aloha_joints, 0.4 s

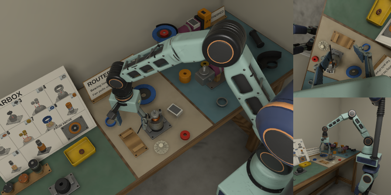R joints -8 33 26 97 -18 54 -88, 485 234 127, 0 -1 -100, 78 63 -1, 88. Torso joints 429. Base. Camera -111 485 1118, 53 -30 -80, -59 -80 -10
[-0.140, 0.580, 0.456, 1.687, -0.308, 0.951, -1.540, 0.64, 0.429, 0.000, 0.000, 0.000]

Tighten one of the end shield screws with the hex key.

[-0.115, 0.732, 0.485, 1.435, -0.368, 1.066, -1.787, 0.64, 0.429, 0.000, 0.000, 0.000]
